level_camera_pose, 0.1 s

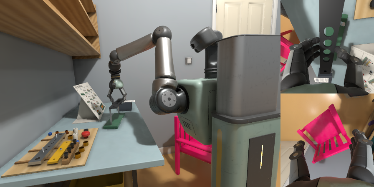R 627 204 1188, 0 100 0, -96 0 -27, 126, tips 0 -75 145, 23 74 147, 0 74 147, -23 74 147. L -159 185 905, 0 100 0, -100 0 5, 40, tips 0 30 145, 23 -28 146, 0 -28 147, -23 -28 146. Base. Camera 338, -1 15 99, 100 6 0
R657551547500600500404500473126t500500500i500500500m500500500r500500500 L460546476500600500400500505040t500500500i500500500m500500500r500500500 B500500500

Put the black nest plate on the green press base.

L458547481500600500400500506024t500489498i500505499m500505499r500505499
